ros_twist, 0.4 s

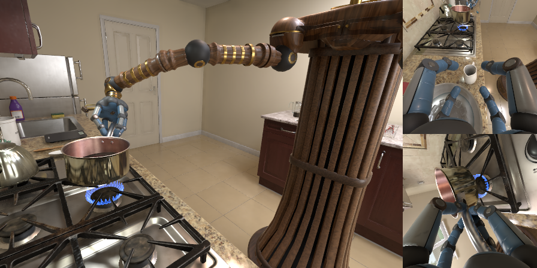R 862 -474 1110, 32 73 -60, -86 -4 -51, 16, tips 0 -25 176, 10 0 178, 1 10 179, -24 5 177. L 808 407 1169, 5 -87 -50, -68 -39 62, 79, tips 0 50 179, 49 0 179, 0 -49 179, -50 0 179. Camera 1064 300 1353, -62 -73 -30, -77 64 3

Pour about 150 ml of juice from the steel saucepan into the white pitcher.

right_twist: {linear: {x: -0.019, y: 0.045, z: 0.005}, angular: {x: 0.01, y: 0.00, z: 0.00}}
right_gripper: {position: 0.002}
right_thumb: {thumb_x: 0.000, thumb_y: 0.000, thumb_z: 0.000}
right_index: {index_x: 0.000, index_y: 0.000, index_z: 0.000}
right_middle: {middle_x: 0.000, middle_y: 0.000, middle_z: 0.000}
right_ring: {ring_x: 0.000, ring_y: 0.000, ring_z: 0.000}
left_twist: {linear: {x: 0.000, y: 0.000, z: 0.000}, angular: {x: 0.00, y: 0.00, z: 0.00}}
left_gripper: {position: 0.079}
left_thumb: {thumb_x: 0.000, thumb_y: 0.000, thumb_z: 0.000}
left_index: {index_x: 0.000, index_y: 0.000, index_z: 0.000}
left_middle: {middle_x: 0.000, middle_y: 0.000, middle_z: 0.000}
left_ring: {ring_x: 0.000, ring_y: 0.000, ring_z: 0.000}
